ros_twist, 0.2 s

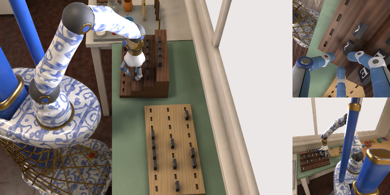R 289 321 120, -5 -1 -100, 94 34 -5, 30, tips 0 -23 147, 20 12 146, -19 11 146. Base. Camera 638 -535 1218, -19 55 -81, 94 33 1

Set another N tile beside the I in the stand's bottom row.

twist: {linear: {x: 0.150, y: -0.184, z: -0.002}, angular: {x: 0.00, y: -0.03, z: 0.02}}
gripper: {position: 0.029}
thumb: {thumb_x: 0.000, thumb_y: 0.000, thumb_z: 0.000}
index: {index_x: 0.000, index_y: 0.000, index_z: 0.000}
middle: {middle_x: 0.000, middle_y: 0.000, middle_z: 0.000}
cmd_vel: {linear: {x: 0.000, y: 0.000}, angular: {z: 0.00}}
